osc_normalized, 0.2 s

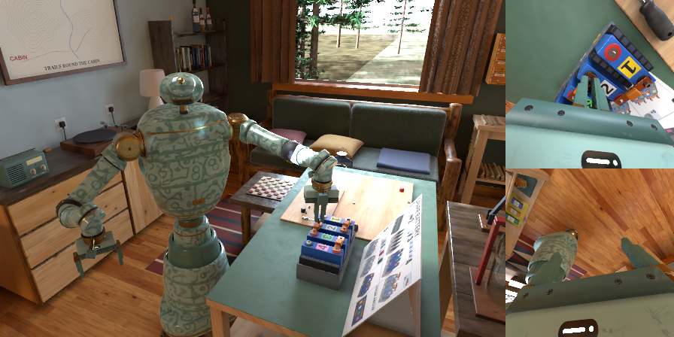R 373 -430 49, -9 0 -100, 0 -100 0, 110. L 635 271 150, 0 -1 -100, 51 86 0, 9. Base. Camera 1403 -418 802, -80 44 -41, 49 87 -2

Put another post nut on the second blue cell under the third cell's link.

[0.000, 0.000, 0.000, 0.000, 0.000, 0.000, -1.00, -0.006, 0.001, -0.001, -0.002, -0.009, -0.655, 0.99, 0.000, 0.000, 0.000]
